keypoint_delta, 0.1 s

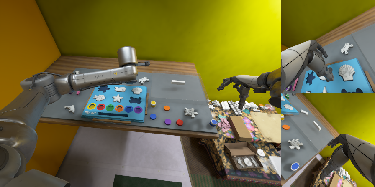R 412 435 408, 0 100 2, -23 -2 97, 104, tips 9 -10 133, 26 112 135, 6 113 135, -11 43 71. L -58 475 587, 0 100 2, 20 2 -98, 27, tips 15 -21 122, 17 -80 123, 7 -47 80, -11 -43 72. Base. Head 15 46. Camera 574, 0 71 70, 100 0 0

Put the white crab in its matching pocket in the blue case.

R500500500500500500500500500t500500500i500500500m500500500r500500500 L521494520508499510486499493t500500500i501500500m500500500r500500500
